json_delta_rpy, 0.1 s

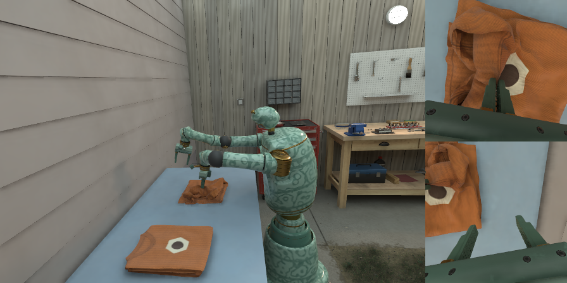R 706 -79 213, 27 0 -96, 95 19 26, 71. L 557 -7 66, 18 1 -98, 1 -100 -1, 4. Base. Camera 255 1315 723, 15 -95 -25, -99 -14 -7

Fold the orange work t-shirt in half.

{"left": {"position": {"x": -0.1, "y": 3.9, "z": -5.2}, "grip": 0.06}}
